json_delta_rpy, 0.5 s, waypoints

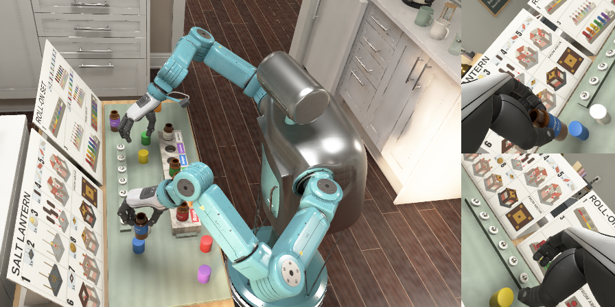R 590 -95 133, 6 2 -100, 94 34 7, 50, tips 15 14 124, 21 79 125, 4 79 125. L 606 246 162, 7 -3 -100, -94 35 -7, 27, tips 15 -25 124, 21 -66 126, 4 -67 125. Base. Camera 641 880 996, -25 -69 -68, -97 22 13

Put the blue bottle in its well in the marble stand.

{"right": {"position": {"x": 65.0, "y": -162.4, "z": -16.4}, "rotation": {"roll": -0.1, "pitch": 0.0, "yaw": -0.1}, "thumb": {"thumb_x": 0.1, "thumb_y": -0.2, "thumb_z": 0.0}, "index": {"index_x": 0.0, "index_y": 0.2, "index_z": 0.0}, "middle": {"middle_x": 0.1, "middle_y": -0.5, "middle_z": -0.1}}, "left": {"position": {"x": -69.4, "y": -180.5, "z": 16.6}, "rotation": {"roll": -0.1, "pitch": 0.1, "yaw": 0.0}, "grip": 0.13, "thumb": {"thumb_x": 2.0, "thumb_y": -15.9, "thumb_z": -4.6}, "index": {"index_x": -0.7, "index_y": 11.8, "index_z": -3.2}, "middle": {"middle_x": 0.3, "middle_y": 4.5, "middle_z": -1.3}}, "base": {"forward": -0.1, "left": -0.1, "turn_left": 0.0}}
